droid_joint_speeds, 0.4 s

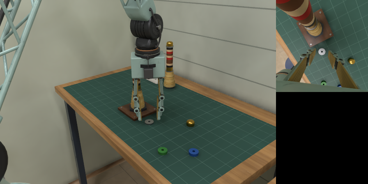R joints 74 30 123 0 28 -39, 204 -593 844, 0 0 -100, -57 -82 0, 60. Torso joints 8. Camera -501 -74 1343, 75 -50 -42, -57 -82 -4

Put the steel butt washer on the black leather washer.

[0.00, 0.06, 0.02, 0.00, -0.08, 0.00, 0.66, 0.000]
